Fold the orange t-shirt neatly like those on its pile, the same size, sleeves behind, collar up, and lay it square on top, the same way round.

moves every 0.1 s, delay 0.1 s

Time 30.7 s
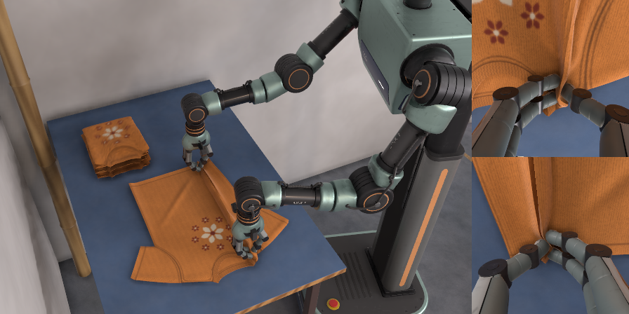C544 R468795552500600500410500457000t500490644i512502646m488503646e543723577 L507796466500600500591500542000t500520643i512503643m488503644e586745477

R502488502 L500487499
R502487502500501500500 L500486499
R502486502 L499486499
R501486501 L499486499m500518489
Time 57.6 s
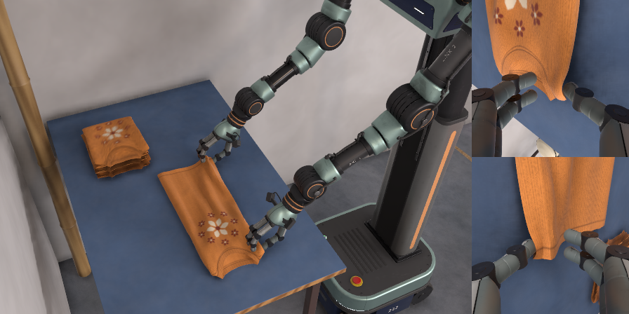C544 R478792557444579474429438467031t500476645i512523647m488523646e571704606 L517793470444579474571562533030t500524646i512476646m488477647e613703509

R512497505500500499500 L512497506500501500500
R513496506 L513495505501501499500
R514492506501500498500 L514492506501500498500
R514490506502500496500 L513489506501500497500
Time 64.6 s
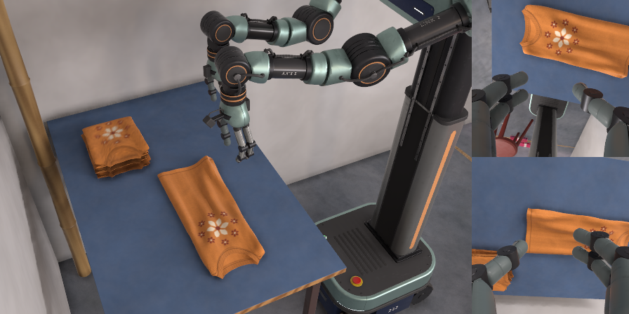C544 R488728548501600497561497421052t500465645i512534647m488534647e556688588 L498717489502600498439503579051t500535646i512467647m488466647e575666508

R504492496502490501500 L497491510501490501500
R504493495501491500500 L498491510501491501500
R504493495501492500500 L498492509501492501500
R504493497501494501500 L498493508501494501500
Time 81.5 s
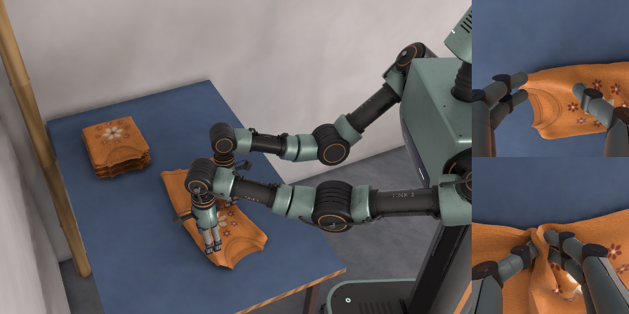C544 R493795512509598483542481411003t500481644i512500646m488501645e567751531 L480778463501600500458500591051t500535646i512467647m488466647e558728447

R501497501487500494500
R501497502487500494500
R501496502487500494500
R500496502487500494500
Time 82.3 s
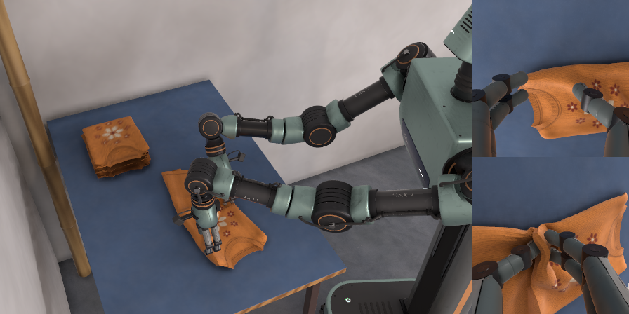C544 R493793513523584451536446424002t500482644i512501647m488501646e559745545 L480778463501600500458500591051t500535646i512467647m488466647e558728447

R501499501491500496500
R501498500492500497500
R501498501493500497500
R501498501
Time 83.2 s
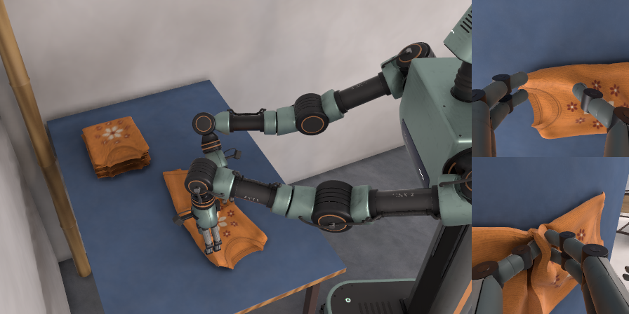C544 R493793513529574440532433433002t500482644i512501647m488501646e556739548 L480778463501600500458500591051t500535646i512467647m488466647e558728448

R502499499 B500499500
R503498497 B501498500
R504498496 B502497500
R505499495 B503495500
R505500494 B503494500
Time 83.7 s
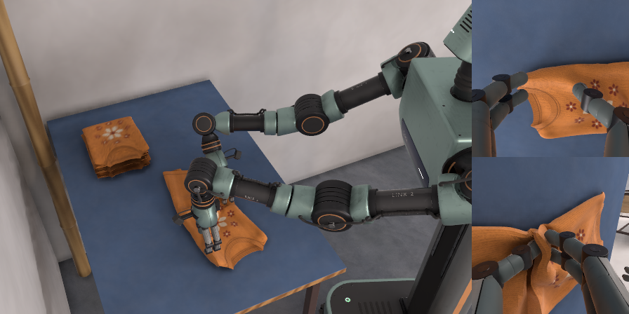C544 R493793513529574440532433433002t500482644i512501647m488501646e556741548 L479778464501600500458500591051t500535646i512467647m488466647e557728449

R506499493 B504492500
R507499491 B504491500
R507498490 B505490500
R507499489 B505490500
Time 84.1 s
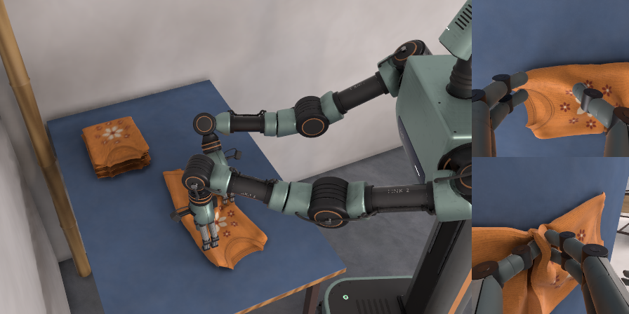C544 R493793513529574440532433433002t500482644i512501647m488501646e556744550 L477778468501600500458500591051t500535646i512467647m488466647e555728452

R508499488 B506488500
R509499487 B507487500
R509499487 B507486500
R509499486499500500500 B507486500
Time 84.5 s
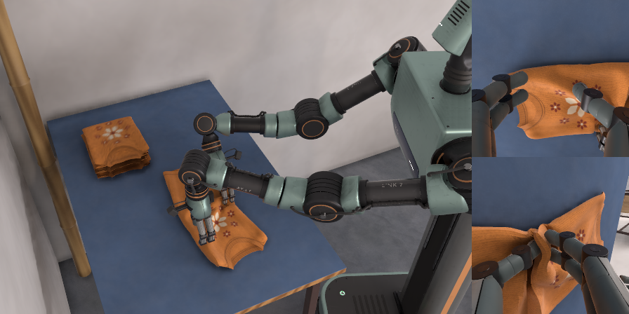C544 R493793513529574440532433433002t500482644i512501647m488501646e556748552 L474778473501600500458500591051t500535646i512467647m488466647e552728457

R509499485 B507486500
R510498484 B508485500
R510499484 B508485500
R510499484 B508484500
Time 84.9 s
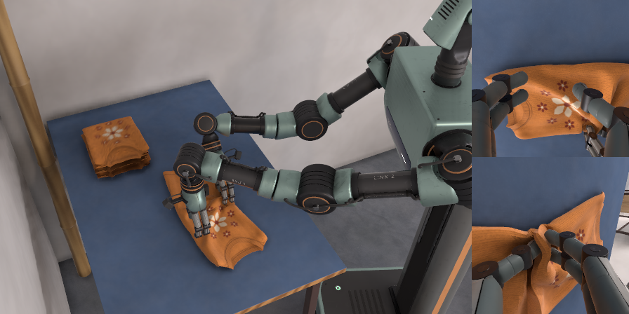C544 R493793512529574439532433433002t500482644i512501647m488501646e556751555 L471778478501600500458500591051t500535646i512467647m488466647e549728463

R509499485 B508485500
R509498485 B508485500
R510499485 B508485500
R510499485 B507485500
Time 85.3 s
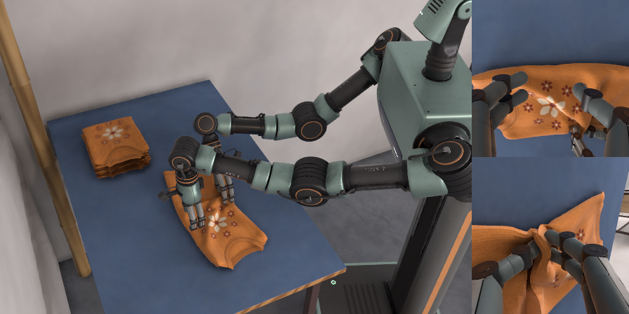C544 R493793513529574439532433433002t500482644i512501647m488501646e556754557 L468778484501600500458500591051t500535646i512467647m488466647e545728470

R509499486 B507485501
R508499487 B507487500
R508499487 B506488500
R507499488 B506488500
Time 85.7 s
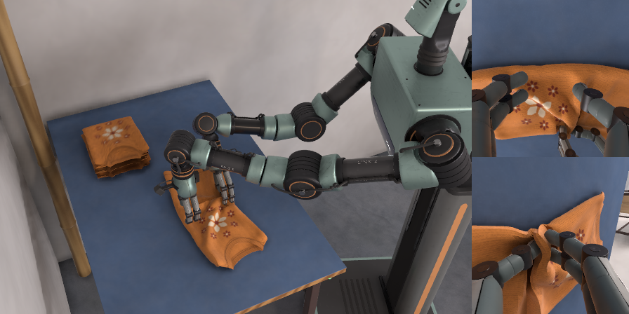C544 R493793513529574439532433433002t500482644i512501647m488501646e555755558 L464778491501600500458500591051t500535646i512467647m488466647e542728475

R507499488 B505489500
R506499491 B505490500
R506499491 B504491500
R505498492 B504493500
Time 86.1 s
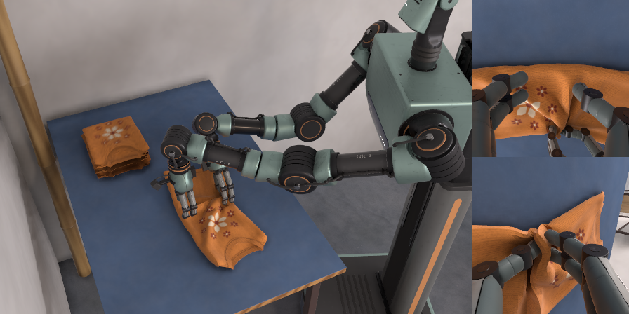C544 R493793513529574439532433433002t500482644i512501647m488501646e555756560 L462778494501600500458500591051t500535646i512467647m488466647e540728479

R505499494 B503494500
R503499496 L502499499 B502496500
R503499496 B502497500
hold
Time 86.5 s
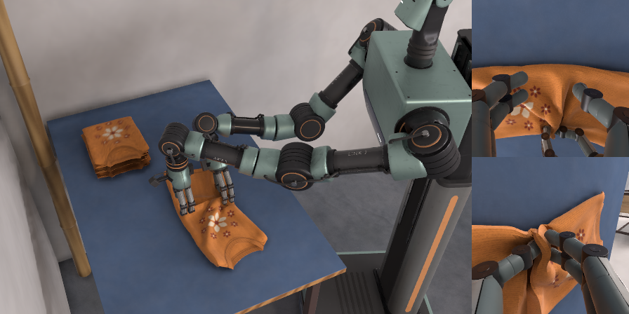C544 R493793512529574439532433433002t500482644i512501647m488501646e555757560 L461778497501600500458500591051t500535646i512467647m488466647e539728481

hold
hold
hold
hold
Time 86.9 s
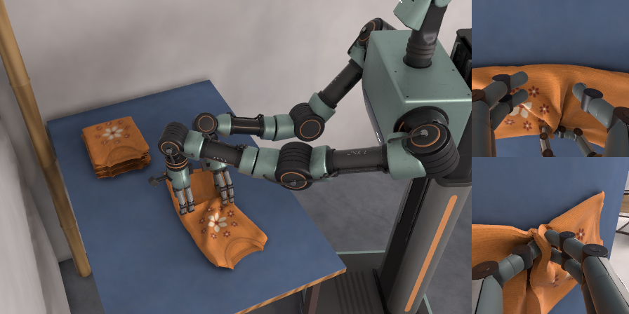C544 R493793512529574439532433433002t500482644i512501647m488501646e555757560 L461779497501600500458500591051t500535646i512467647m488466647e538728481

hold
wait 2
L502502500
L503507500
L504511500
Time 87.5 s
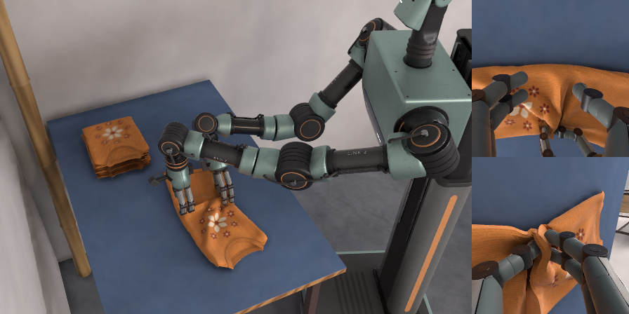C544 R493793512529574439532433433002t500482644i512501647m488501646e555757560 L461779497501600500458500591051t500535646i512467647m488466647e539728481

L504512501
L504513501
L505514501
L505515501500500501500
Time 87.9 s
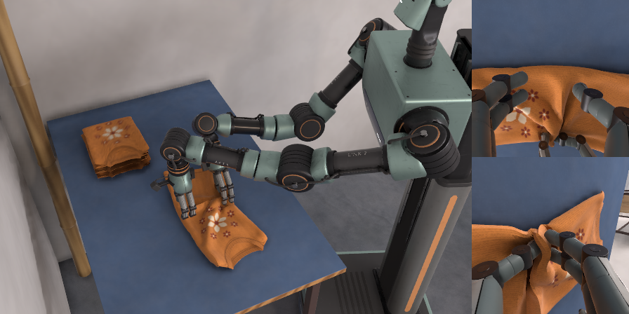C544 R493793512529574439532433433002t500482644i512501647m488501646e555757560 L462785497501600500458500591051t500535646i512467647m488466647e540731481

L504515501
L504514501
L504512500
L504511500
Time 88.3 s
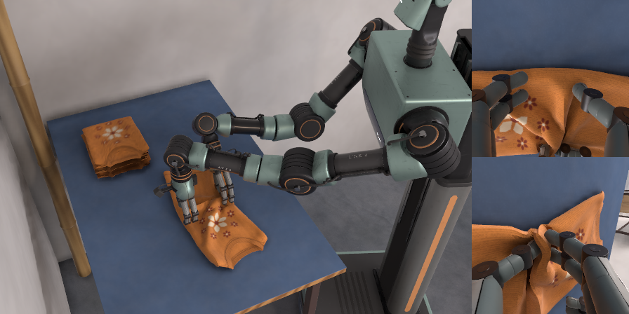C544 R493793512529574439532433433002t500482644i512501647m488501646e555757560 L463792497500600500458500591051t500535646i512467647m488466647e541734482

L503508500
L503505500
hold
hold
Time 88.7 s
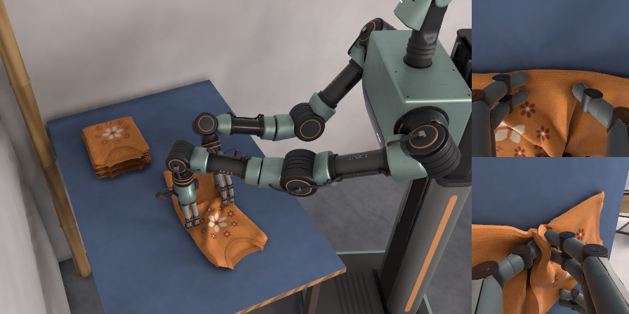C544 R493793512529574439532433433002t500482644i512501647m488501646e555757560 L464795498500600500458500591051t500535646i512467647m488466647e542735482

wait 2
L502500500
L502501500
L502502500
L501502500
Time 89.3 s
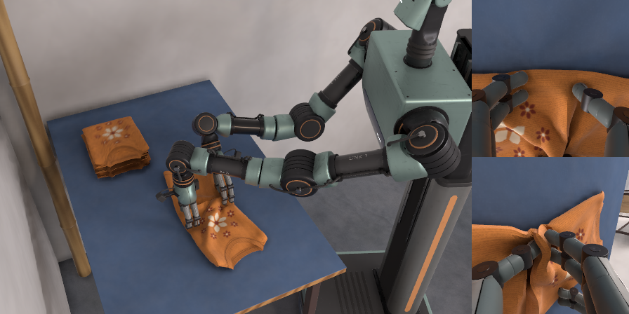C544 R493793512529574439532433433002t500482644i512501647m488501646e555757560 L464796498500600500458500591051t500535646i512467647m488466647e542735482

L501503500
L502503499
hold
Lt500501500
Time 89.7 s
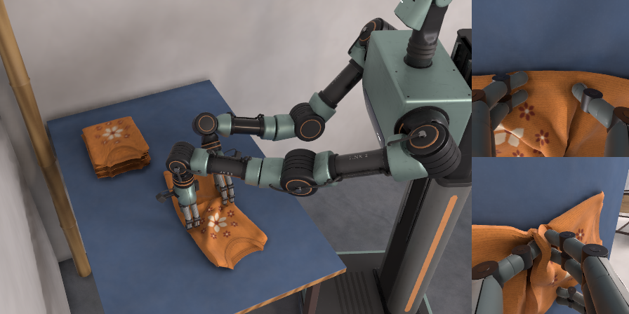C544 R493793512529574439532433433002t500482644i512501647m488501646e555756560 L464796498500600500458500591051t500535646i512466647m488466646e542734481

L501503500
hold
Li500499500
Lt500502500
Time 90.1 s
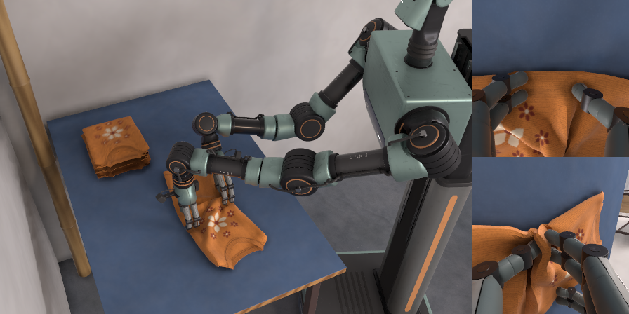C544 R493793512529574439532433433002t500482644i512501647m488501646e555756560 L463796498500600500458500591052t500535645i512466646m488465646e541734481

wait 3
Lt500496500i500505500m500505500
L502502499
Lt500496500
Lt500495500i500505500m500505500
Li500505500
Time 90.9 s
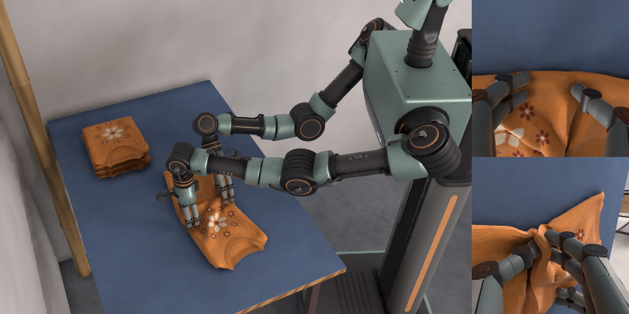C544 R493793512529574439532433433002t500482644i512501647m488501646e554756560 L463796498500600500458500591046t500532645i512470647m488467646e542734481

L502503500t500495500i500505500
Lt500495500i500505500m500505500
Li500505500
Lt500495500i500505500
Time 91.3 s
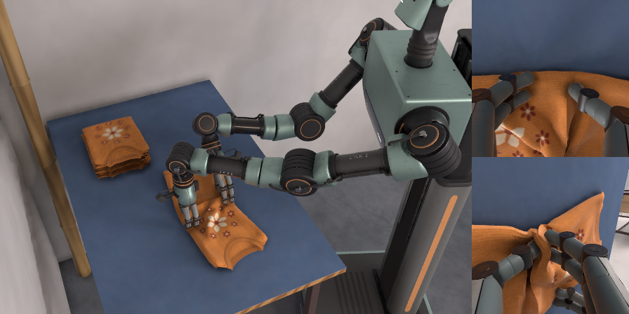C544 R493793512529574439532433433002t500482644i512501647m488501646e554756560 L463796498500600500458500591040t500529646i512474647m488469646e541734481

Lt500495500i500505500m500505500
Lt500495500i500506500
L502502499t500494500i500506500m500505500
Li500506499m500505500
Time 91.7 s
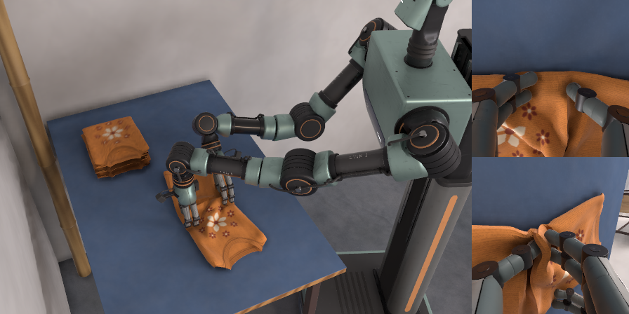C544 R493793512529574439532433433002t500482644i512501647m488501646e554756560 L463796498500600500458500591035t500527646i512478647m488471646e541734481

L503503499t500500499i500506499m500505500
Li500506499m500505500
Li500505500m500505500
Li500504500
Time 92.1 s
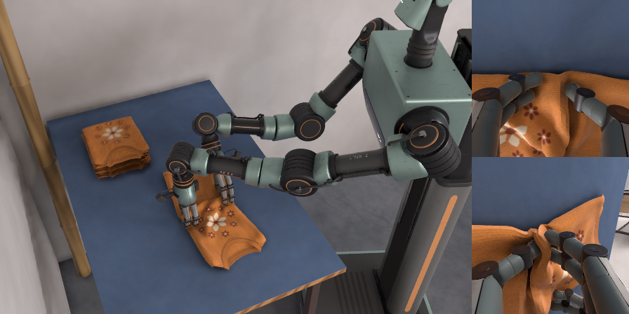C544 R493793512529574439532433433002t500482644i512501647m488501646e554756560 L463796498500600500458500591030t500526645i512484646m488474647e542734481

Lt500501500i500504500m500505500
Li500505500m500505500
Li500505500m500505500
Li500505500m500505500
Li500506500m500505500
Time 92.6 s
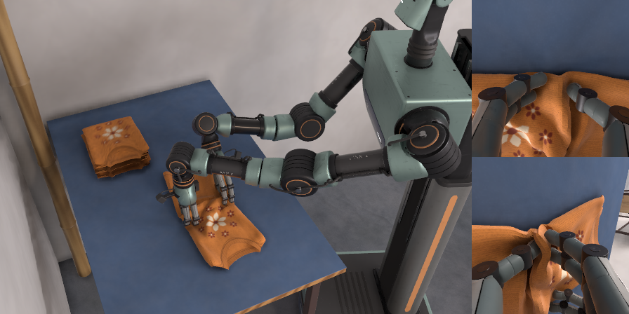C544 R493793512529574439532433433002t500482644i512501647m488501646e554756560 L464796497500600500458500591028t500528645i512489647m488477647e542734481

Li500506500m500505500
Li500507499m500506500
Li500508499
Li500508499m500506500
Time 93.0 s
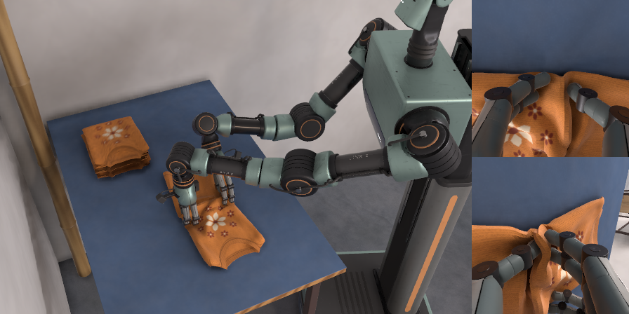C544 R493793512529574439532433433002t500482644i512501647m488501646e554756560 L464796497500600500458500591023t500528645i512494647m488481647e542734481

Li500506499m500506500
Lm500506500
Lm500506500
L502502501i500502499m500501499
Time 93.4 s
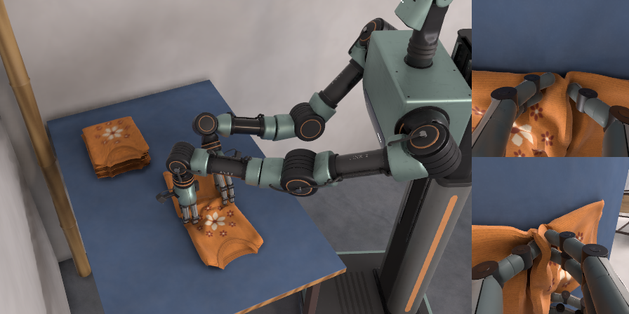C544 R493793512529574439532433433002t500482644i512501647m488501646e554756560 L464796497500600500458500591020t500528645i512498647m488485647e542734481

Lt500490498i500509496m500508497
Lt500479493i500517491m500516493
L502502500t500470487i500523486m500523489
L502502500t500473488m500520491
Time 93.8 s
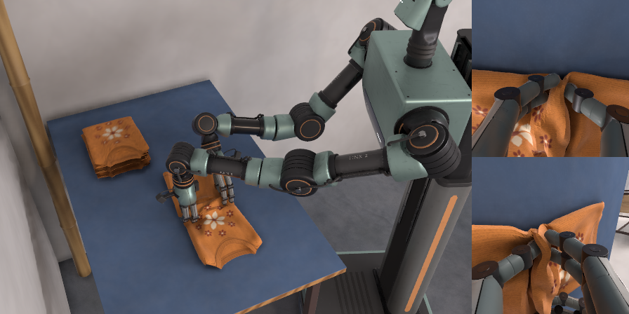C544 R493793512529574439532433433002t500482644i512501647m488501646e555756560 L463797498500600500458500591001t500518643i512504645m488496642e542734482

hold
L502502500m500511495
Lt500477489m500512495
hold
L502503499m500512494
Lt500476489
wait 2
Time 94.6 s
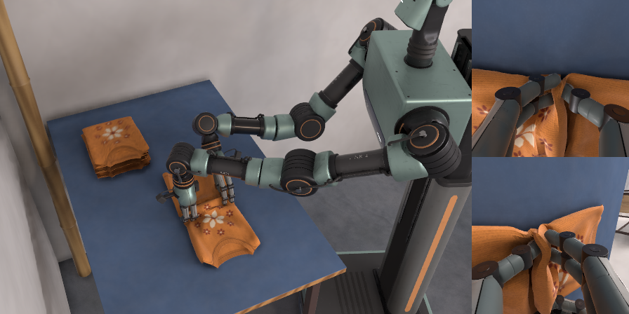C544 R493793512529574439532433433002t500482644i512501647m488501646e555756560 L463797498500600500458500591000t500518643i512503645m488499642e542734481

hold
L502502499
hold
hold
hold
L502503499
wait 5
L502502499
hold
hold
hold
hold
R500498500 L502499499
R500496501 L501494498
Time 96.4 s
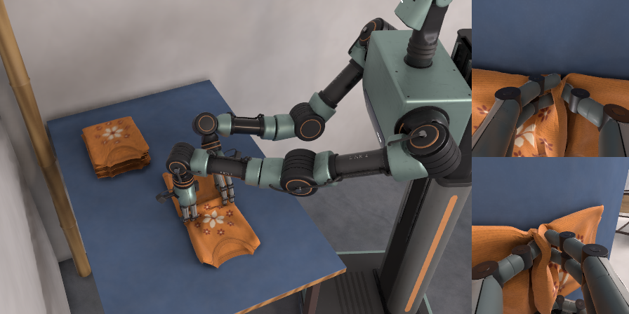C544 R493793512529574439532433433002t500482644i512501647m488501646e554756560 L463797498500600500458500591000t500518643i512503645m488500642e542734481

R500495502 L501491498
R501495502 L501489498
R501496501 Lm500512494
R501498500501500500500 L501496499
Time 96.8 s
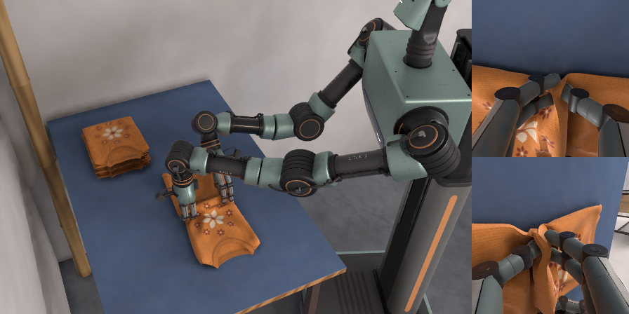C544 R492791513529574439532433433002t500482644i512501647m488501646e554756560 L463794497500600500458500591000t500517643i512503645m488500642e542734481

R501499500
L501499499500499500500
L502499500
hold
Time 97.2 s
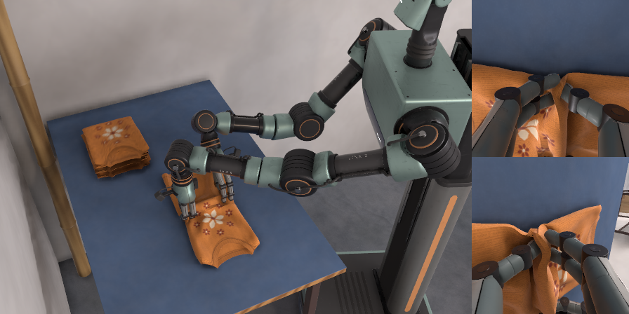C544 R492791513529575440532433433002t500482644i512501647m488501646e554756560 L463794497500600500457500590000t500517643i512503645m488501642e541734481

hold
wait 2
R501497500 L501497500
R501493500e499494501 L501493500e498492499
R501488500e499488501 L502488500e499487499
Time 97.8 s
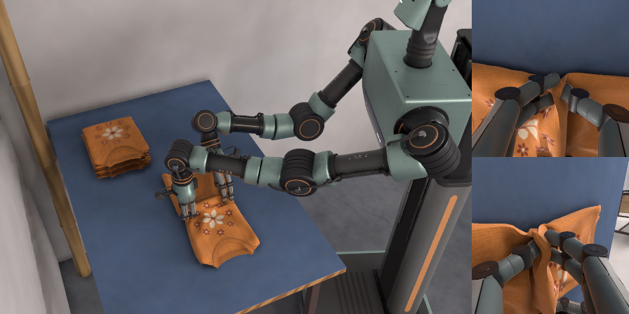C544 R492790513529574440532433433002t500482644i512501647m488501646e554756560 L463792497500600500457500590000t500517643i512503645m488501642e541733481

R501483500e499482501 L502483499e499481499
R502479500e499479501 L502478499e499478499
R502474500e498477500 L502473499e498476500
R501474500e498477500 L502474500e499476500
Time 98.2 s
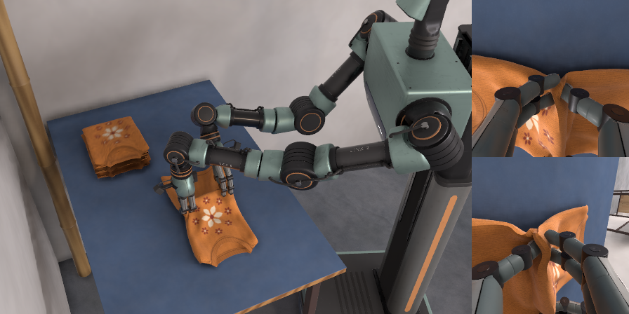C544 R492780513529575440532433433002t500482644i512501647m488501646e554748560 L463782497500600500457500590000t500517643i512503645m488501642e542726481

R501475500e498477501 L502475500e498476500
R501478500e498478501 L502477500e498476499
R501480500e499478501 L502479500e498476499
R501479499e499478501 L502479500e498476499
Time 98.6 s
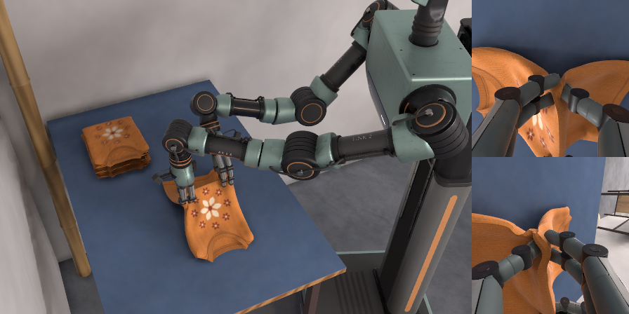C544 R492771513529574440532433433002t500482644i512501647m488501646e554739560 L463773497500600500457500590000t500517643i512503645m488501642e542717482

R501479500e499478501 L502479500e498476499
R501478500e498478501 L502478499e498477499
R501478500e498478501 L501478499e498476499
R501479500e499479501 L501479499e498476499
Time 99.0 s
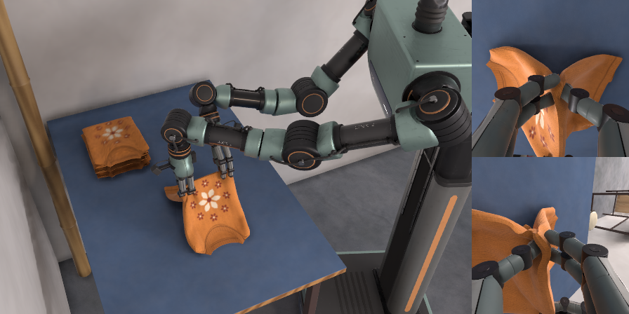C544 R492763513529574440532433433002t500482644i512501647m488501646e554730560 L463765497500600500457500590000t500517643i512503645m488501642e542709481

R502480500e499479501 L502480500e498477499
R502478500e499478501 L502478500e499477500
R501479500e498478501 L502478500e499476499
R501479500e498478501 L502478500e498476499
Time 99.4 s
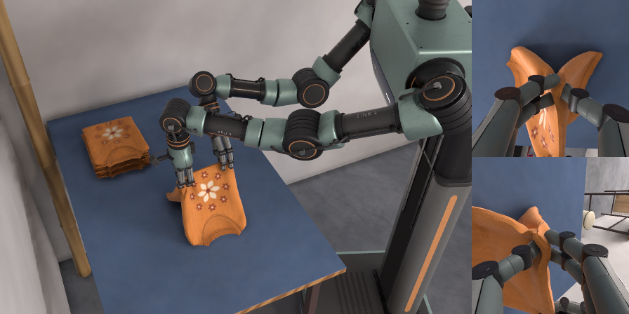C544 R492755513529574440532433433002t500482644i512501647m488501646e554722560 L463757497500600500457500590000t500517643i512503645m488501642e542700482

R501479500e498479501 L502479500e498477499
R501478500e499479501 L502479500e498477499
R501479500e499479501 L502479500e498477499
R502481500e499479501 L502480499e498478499
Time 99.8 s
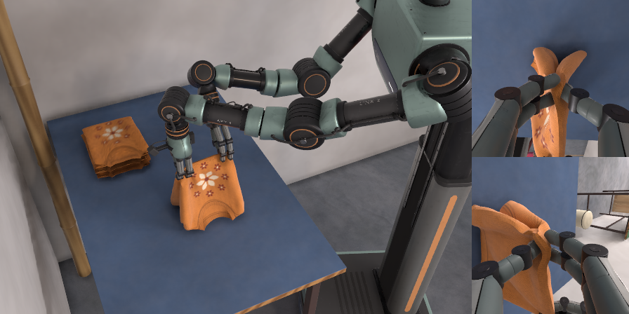C544 R492747513529575440532433433002t500482644i512501647m488501646e554714560 L463749497500600500457500590000t500517643i512503645m488501642e542692482

R502479500e499478501 L502479499e498476499
R501479500e498477501 L502479499e498475499
R501481500e498478501 L502481500e498475499
R501486500e499480502 L502485500e498478499
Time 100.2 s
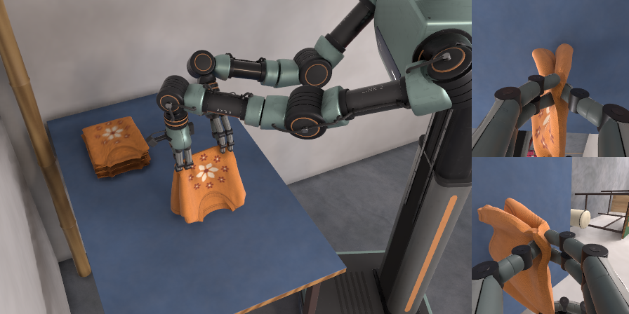C544 R492739513529574440532433433002t500482644i512501647m488501646e554705560 L463741497500600500457500590000t500517643i512503645m488501642e542683481

R502493500e499488501 L502492500e498486499
hold
hold
hold
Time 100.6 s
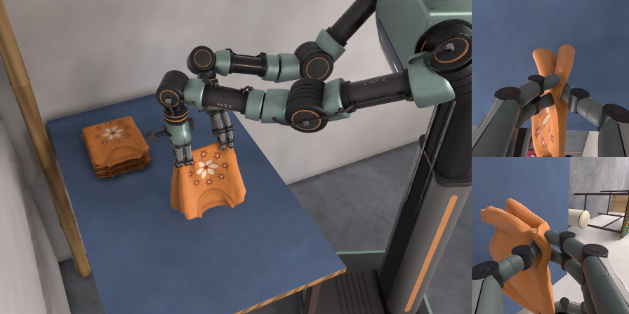C544 R492738513529574440532433433002t500482644i512501647m488501646e554703560 L463740497500600500457500590000t500517643i512503645m488501642e542681481

hold
hold
hold
hold
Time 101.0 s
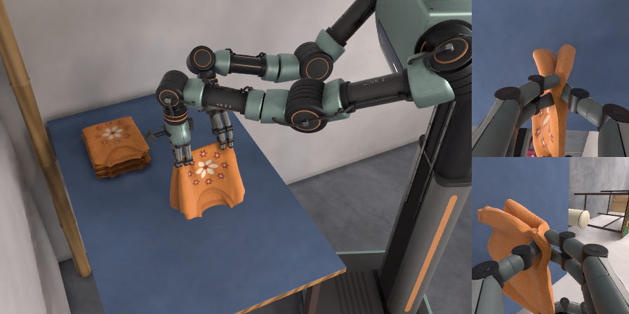C544 R492737513529575440532433433002t500482644i512501647m488501646e554703560 L463740497500600500457500590000t500517643i512503645m488501642e542681481

hold
hold
hold
hold
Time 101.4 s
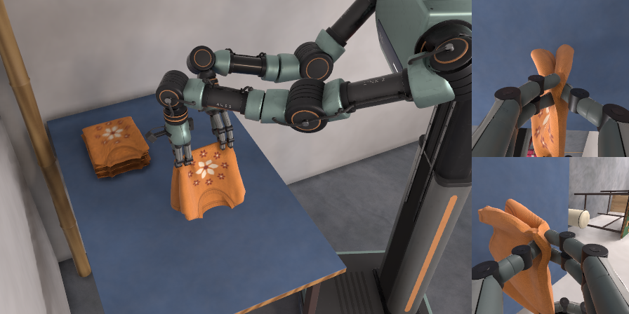C544 R492737513529574440532433433002t500482644i512501647m488501646e554703560 L463740497500600500457500590000t500517643i512503645m488501642e542681481

hold
hold
hold
hold
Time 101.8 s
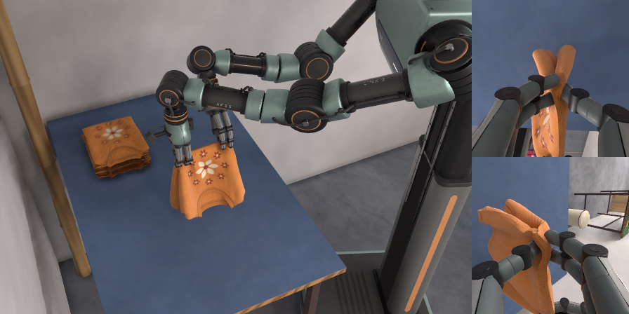C544 R492737513529574440532433433002t500482644i512501647m488501646e554703560 L463740497500600500457500590000t500517643i512503645m488501642e542681481

hold
hold
hold
hold
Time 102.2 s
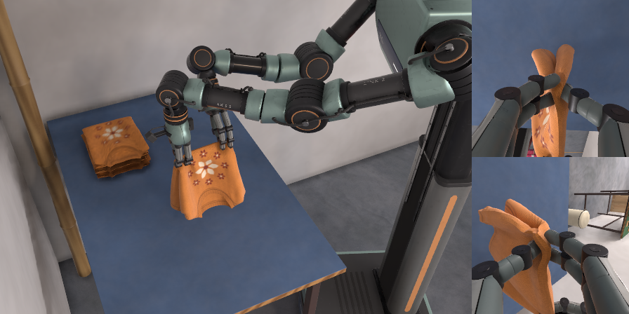C544 R492737513529574440532433433002t500482644i512501647m488501646e554703560 L463740497500600500457500590000t500517643i512503645m488501642e542681481

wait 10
R500495498 L502495497
R500491496499500500500 L501491494499500500500
R499488494499499500500 L500488492499499500500
R499487493 L500486492499499500500
